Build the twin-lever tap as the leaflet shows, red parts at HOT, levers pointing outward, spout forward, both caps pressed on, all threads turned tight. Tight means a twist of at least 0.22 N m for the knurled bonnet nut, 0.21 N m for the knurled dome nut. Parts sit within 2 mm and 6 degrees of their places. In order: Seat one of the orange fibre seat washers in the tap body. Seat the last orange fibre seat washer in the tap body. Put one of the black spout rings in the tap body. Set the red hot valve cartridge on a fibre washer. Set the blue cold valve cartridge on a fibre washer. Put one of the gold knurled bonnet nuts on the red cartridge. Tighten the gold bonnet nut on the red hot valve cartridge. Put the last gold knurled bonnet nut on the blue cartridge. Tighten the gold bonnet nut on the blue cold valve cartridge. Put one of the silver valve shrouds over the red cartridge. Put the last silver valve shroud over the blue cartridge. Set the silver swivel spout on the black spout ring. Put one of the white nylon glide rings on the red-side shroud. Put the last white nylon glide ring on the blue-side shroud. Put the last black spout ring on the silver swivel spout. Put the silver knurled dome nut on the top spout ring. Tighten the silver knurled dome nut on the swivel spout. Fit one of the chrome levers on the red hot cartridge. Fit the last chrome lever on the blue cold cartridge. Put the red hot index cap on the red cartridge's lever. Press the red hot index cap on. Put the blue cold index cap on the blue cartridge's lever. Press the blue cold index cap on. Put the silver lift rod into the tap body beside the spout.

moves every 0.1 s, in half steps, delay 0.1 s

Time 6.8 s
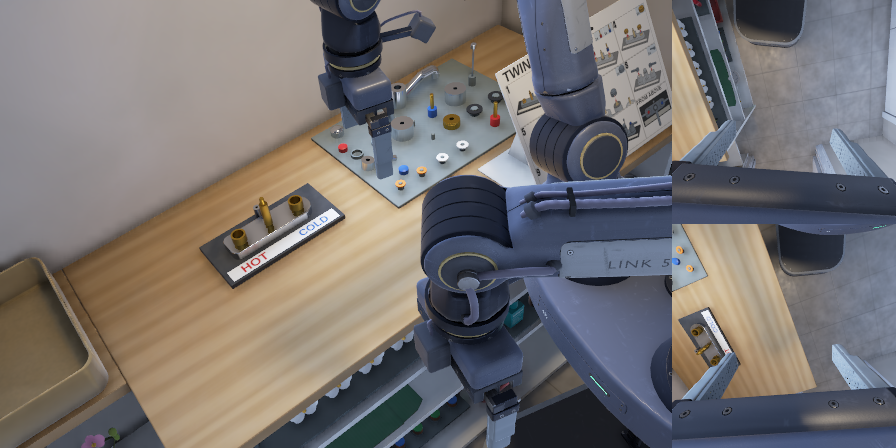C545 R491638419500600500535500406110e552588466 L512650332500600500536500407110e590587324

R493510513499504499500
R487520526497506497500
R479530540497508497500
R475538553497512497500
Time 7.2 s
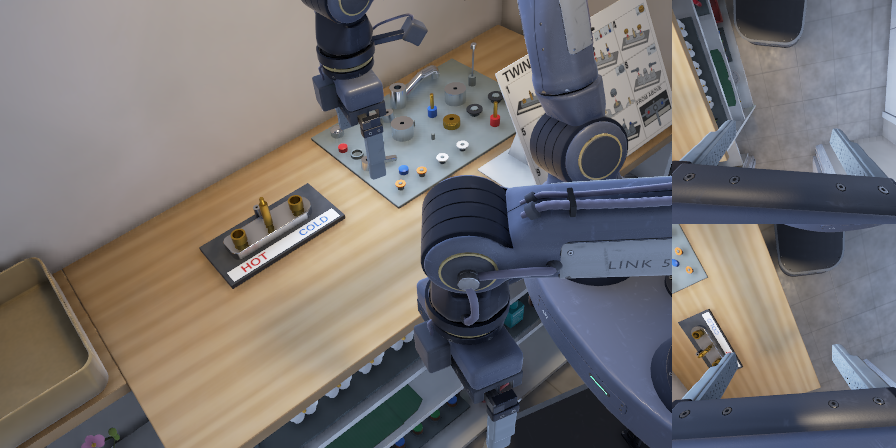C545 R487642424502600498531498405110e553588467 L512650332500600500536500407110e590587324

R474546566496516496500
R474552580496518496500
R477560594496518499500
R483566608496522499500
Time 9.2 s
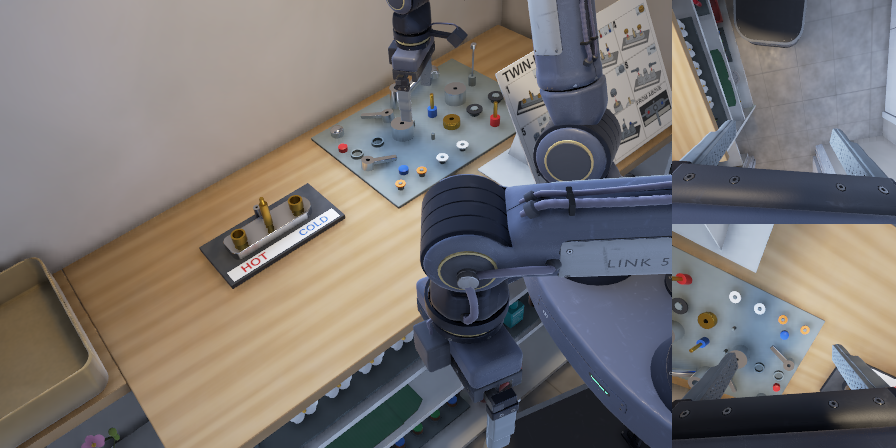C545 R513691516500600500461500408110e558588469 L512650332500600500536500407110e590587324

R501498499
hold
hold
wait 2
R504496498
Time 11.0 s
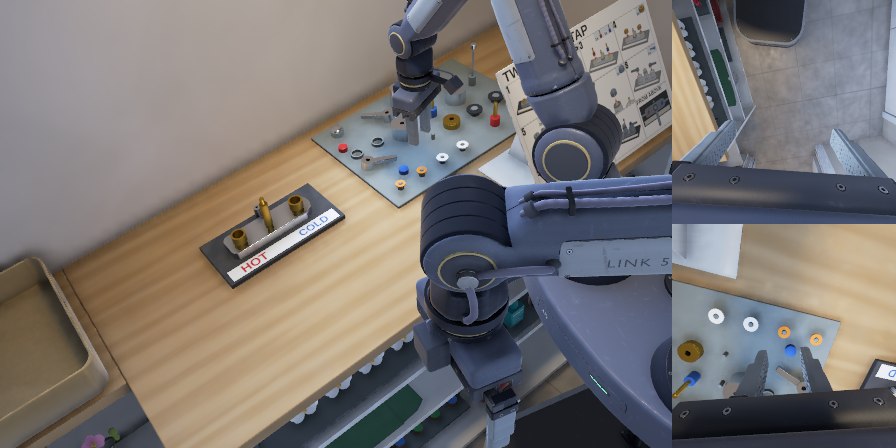C545 R513718516500600500439500421037e540596478 L512650332500600500536500407110e590587324

R501560499500516500500
R501544499500512500500
R501530499501508501500
R503514500
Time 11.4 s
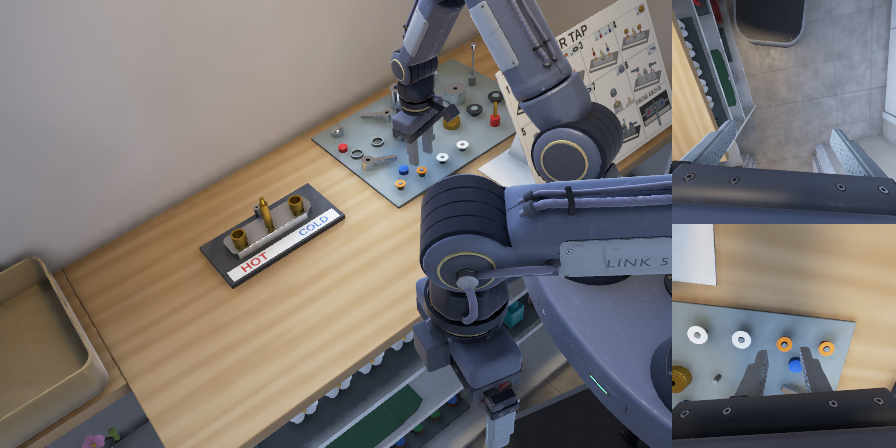C545 R513730516500600500432500427037e533602483 L512650332500600500536500407110e590587324

hold
hold
hold
R501512499
R501526499
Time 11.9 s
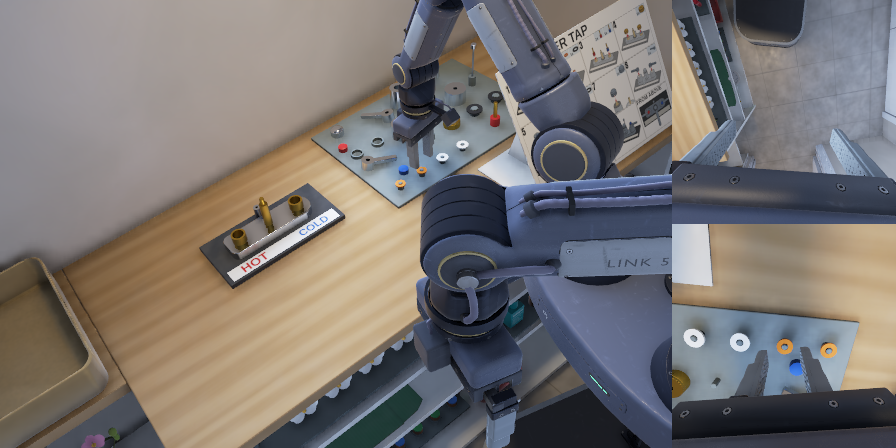C545 R513730516500600500432500427037e532603483 L512650332500600500536500407110e590587324

R501532499
R501526499
R504514498
hold
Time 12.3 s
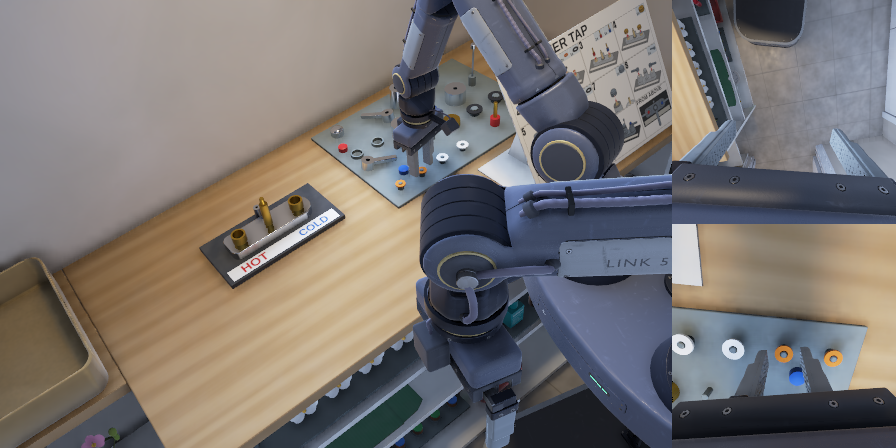C545 R513737516500600500432500427037e529607486 L512650332500600500536500407110e590587324

hold
R501498499500500500481
hold
hold
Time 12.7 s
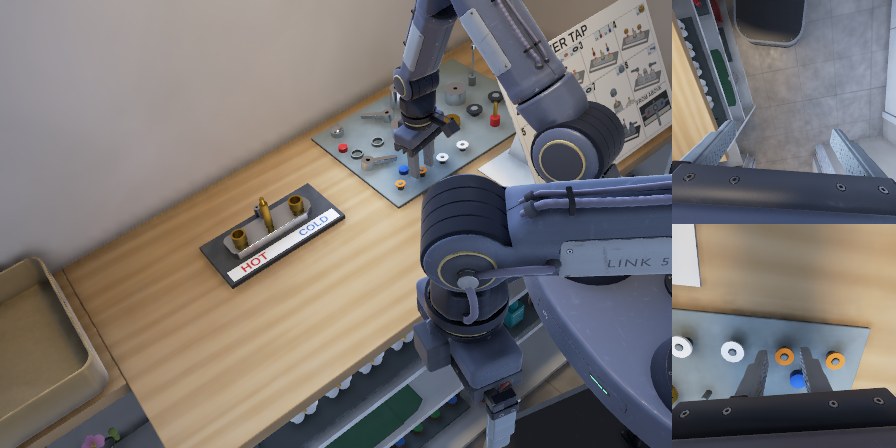C545 R513737516500600500432500427037e529607486 L512650332500600500536500407110e590587324

hold
hold
hold
hold
R503498500499500501495
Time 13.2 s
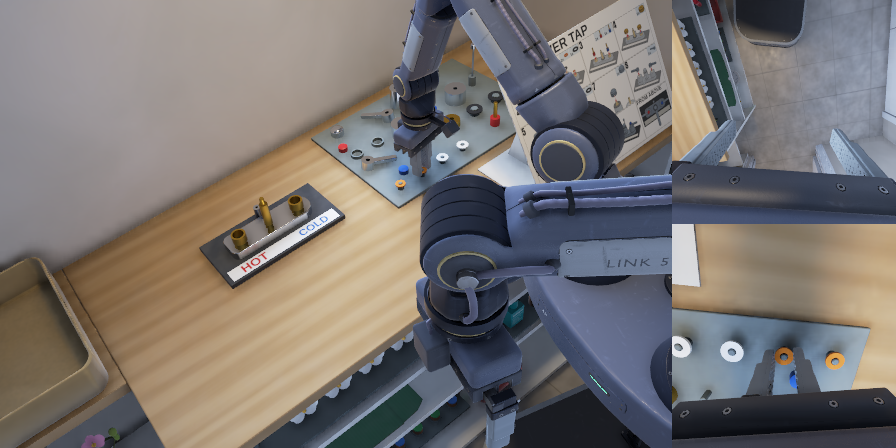C545 R513737516500600500432500427021e529607486 L512650332500600500536500407110e590587324

hold
hold
R501498499
R501496499
R501482499
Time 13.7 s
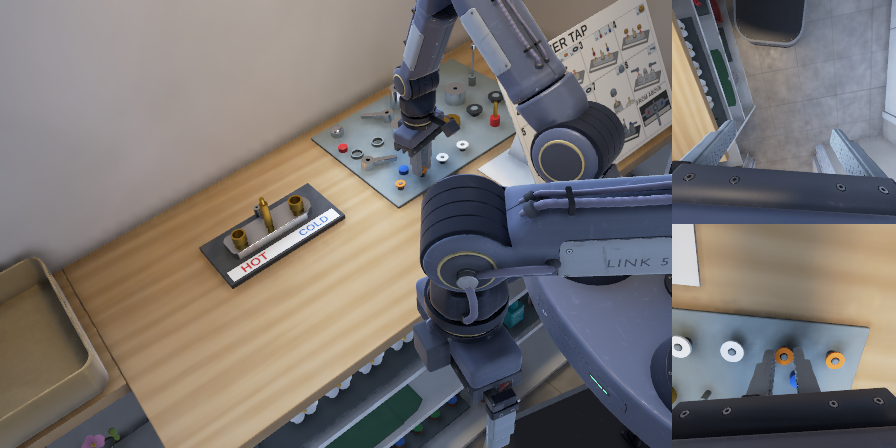C545 R513737516500600500432500427021e529607487 L512650332500600500536500407110e590587324

R500466497
R484452491500502500500
R464446483500504500500
R441450472501504499500
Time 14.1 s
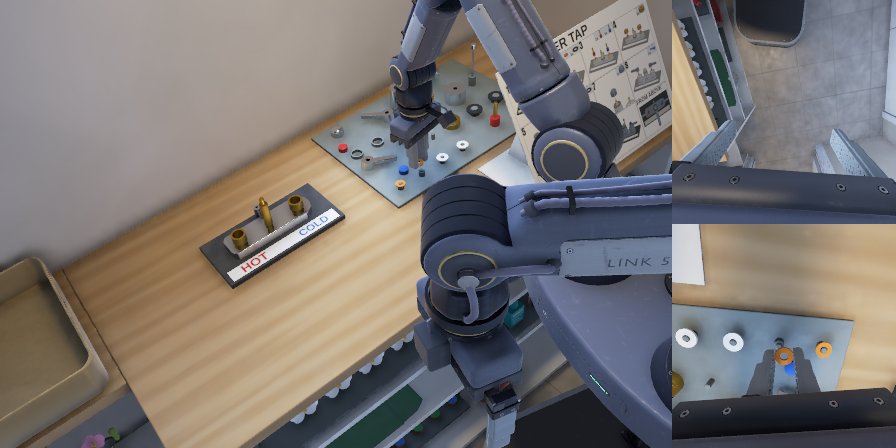C545 R509728514500600500431500428021e532602481 L512649332500600500536500407110e590587324

R422456463500504500500
R410462459500506500500
R411468460500506500500
R410472459500504500500
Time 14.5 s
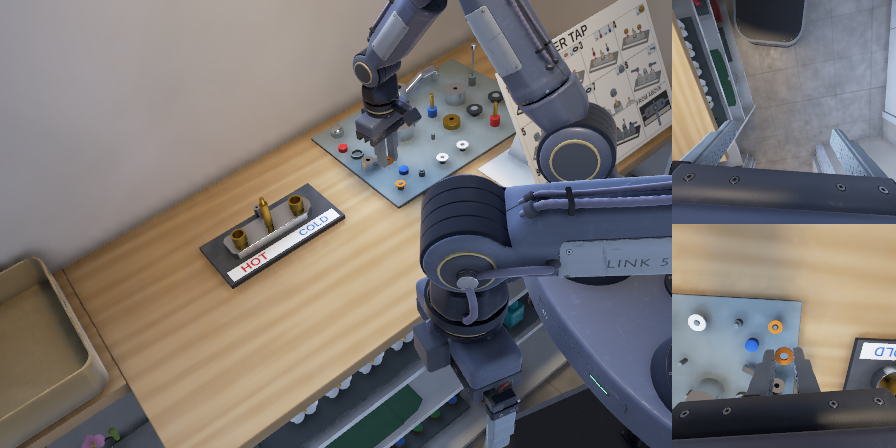C545 R488719505501600500428500431021e528600474 L512650332500600500536500407110e590587324

R410474459500504500500
R410474459499504501500
R408476457499506501500
R408478457501506501500
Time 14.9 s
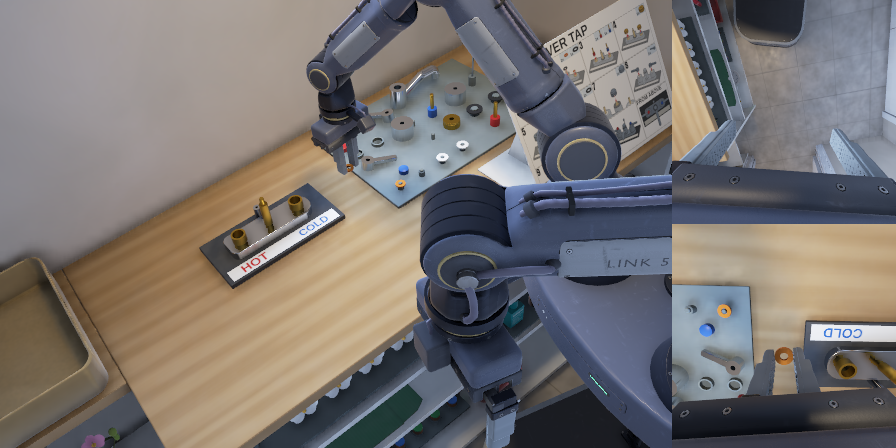C545 R468714496501600500425500434021e521603468 L512649332500600500536500407110e590587324

R408480457501504501500
R407482456499504501500
R407482456499506501500
R408484457
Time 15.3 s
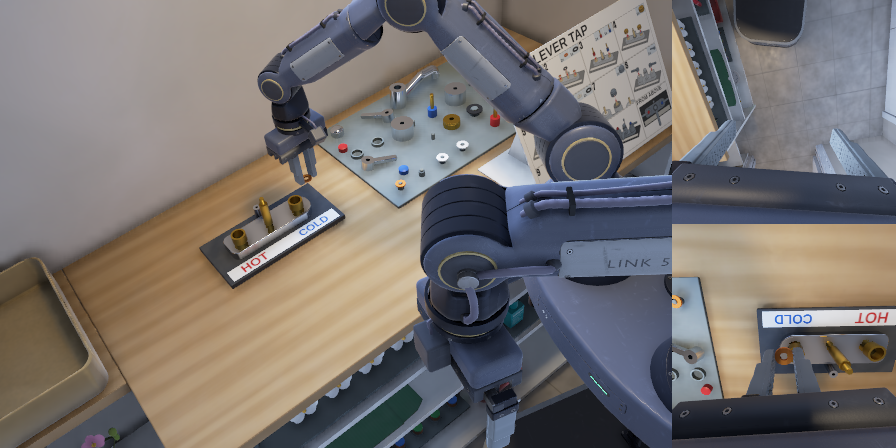C545 R448710487500600500423500437021e511609463 L512650332500600500536500407110e590587324

R404486456501504501500
R405490458500506500500
R412494459
R421500464500504503500
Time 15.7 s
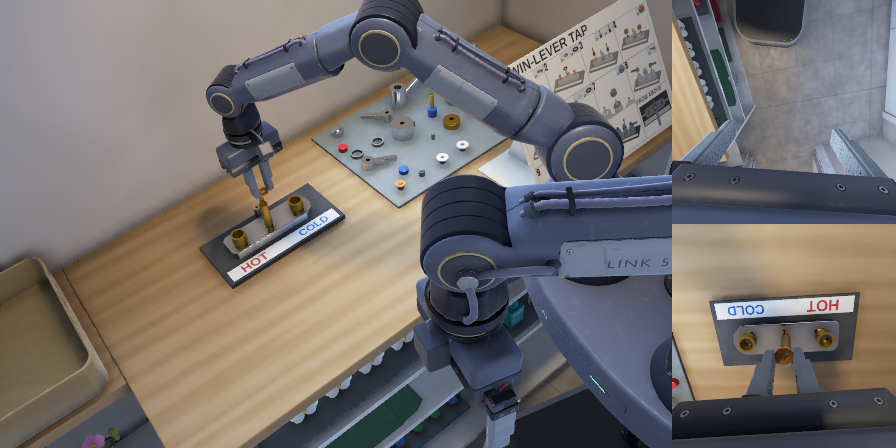C545 R427709478501600500421500439021e499621458 L512650332500600500536500407110e590587324

R431506468500504503500
R454514479
R476518488500502500500
R491512495
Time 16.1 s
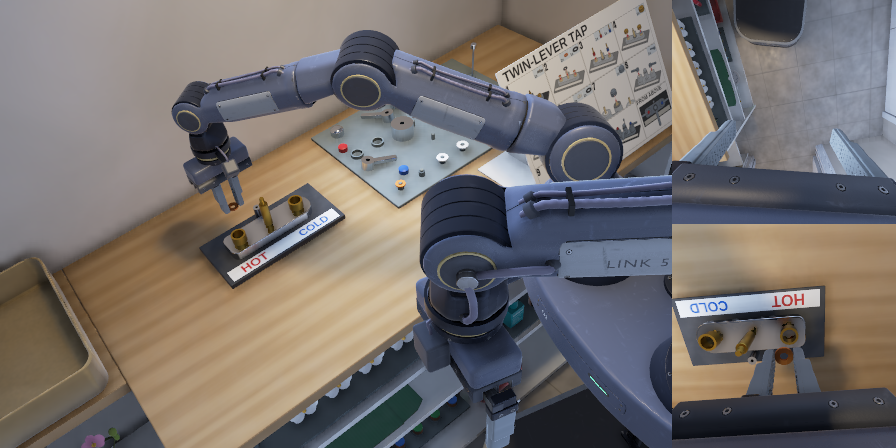C545 R419712474501600500419500441021e492634456 L512650332500600500536500407110e590587324

hold
hold
hold
hold
R500510500
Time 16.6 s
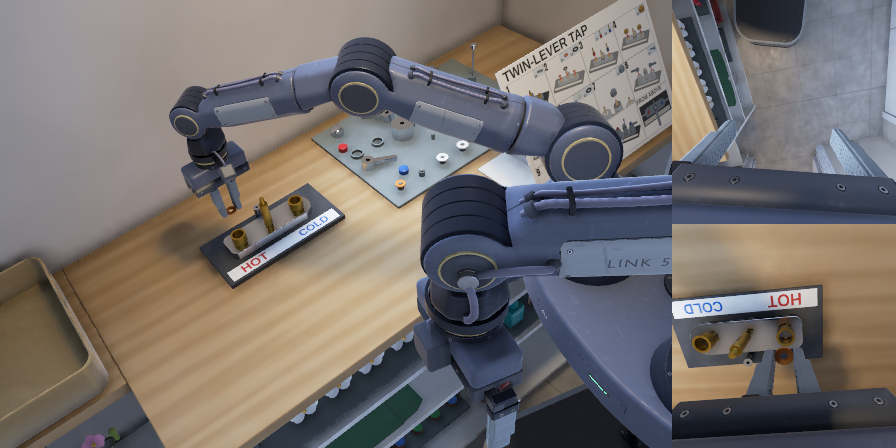C545 R418712474501600500419500441021e492634456 L512650332500600500536500407110e590587324

R499522499
R499534499
R500538500500500503500
R503540500
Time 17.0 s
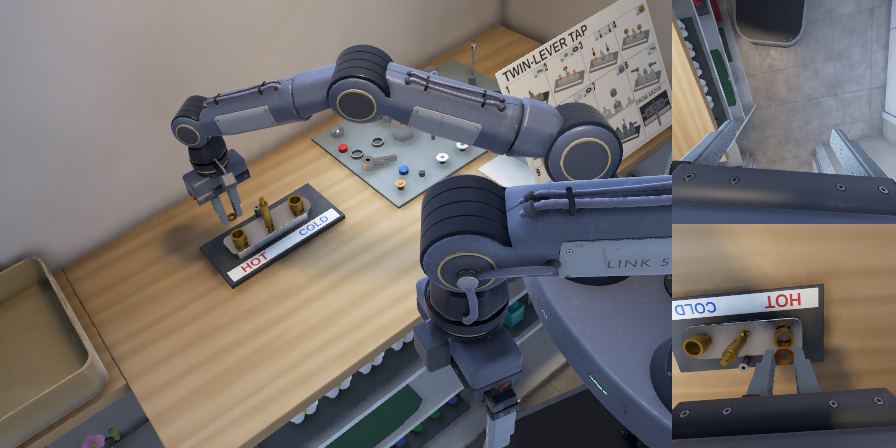C545 R417719474500600500419500441021e491638456 L512650332500600500536500407110e590587324

R503538500
R503532500
R501524499
R501510499
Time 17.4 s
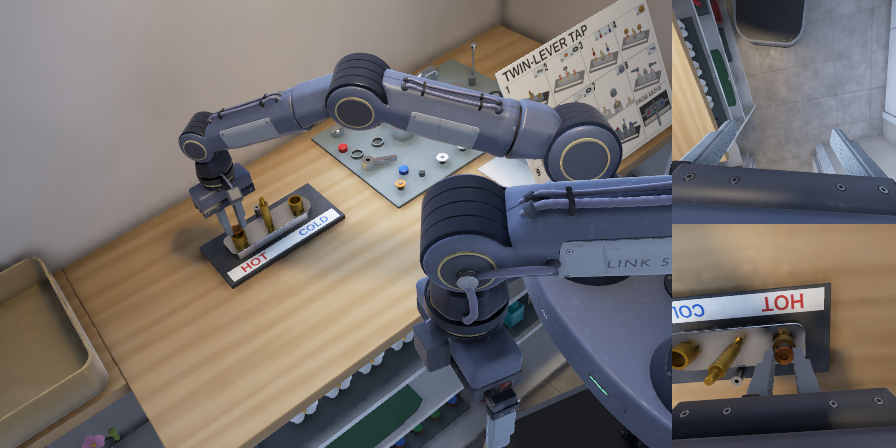C545 R417727474500600500419500441021e490641456 L512650332500600500536500407110e590587324

hold
R504498498
hold
hold
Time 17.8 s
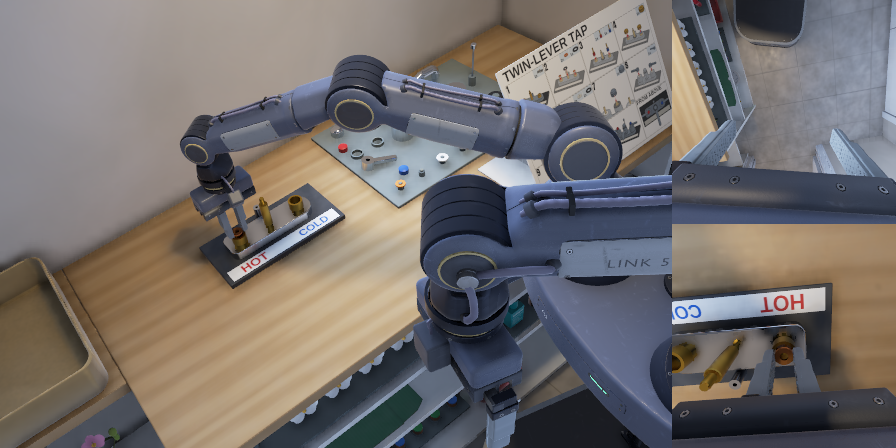C545 R418727474500600500419500441021e489642456 L512650332500600500536500407110e590587324

R503500500
R503504500
R501508499
R501508499501500499510
hold
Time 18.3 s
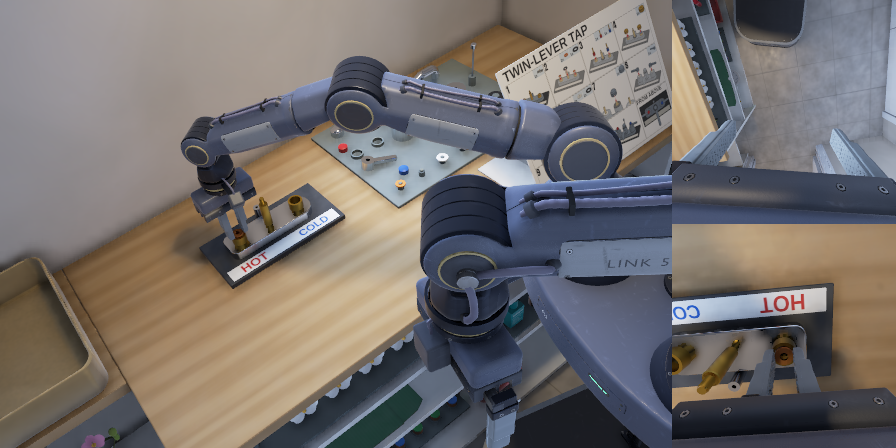C545 R417729474500600500419500441021e489643456 L512649332500600500536500407110e590587324

hold
hold
hold
hold
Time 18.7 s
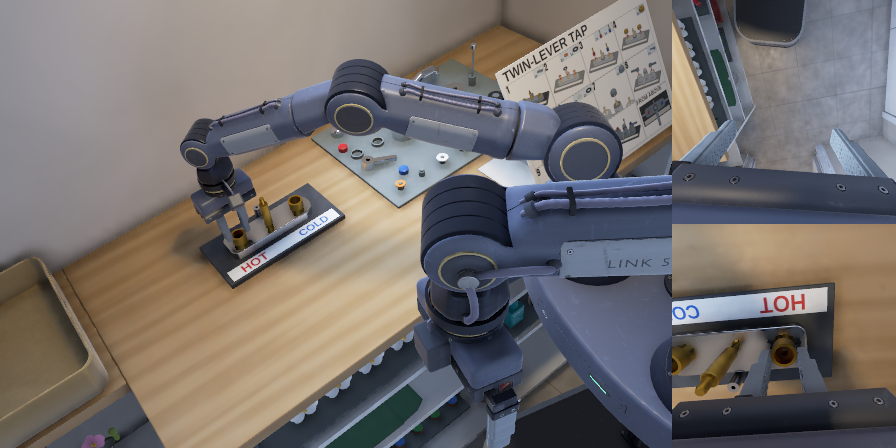C545 R417729474500600500419500441031e489643456 L512650332500600500535500407110e590587324

hold
hold
R506484497500500500506
R513470493
R532460483499498501500
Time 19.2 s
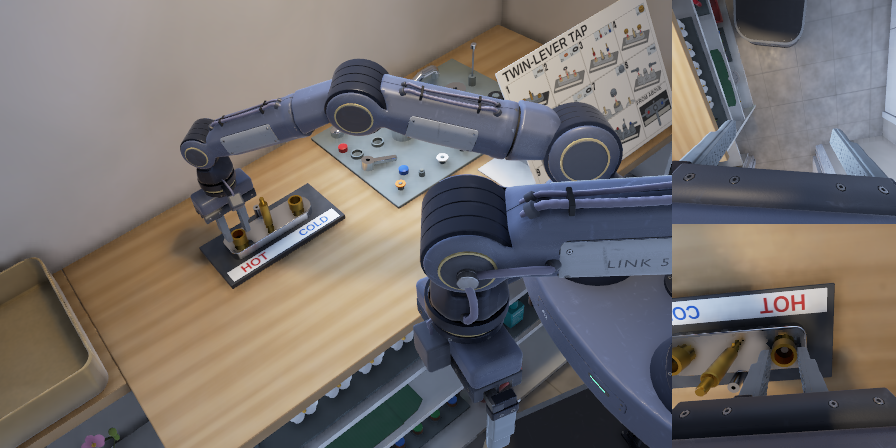C545 R418727474500600500419500441031e490640455 L512650332500600500536500407110e590587324

R557462474500496500500
R580470476500496500500
R597478482500496500500
R605486497500494500500
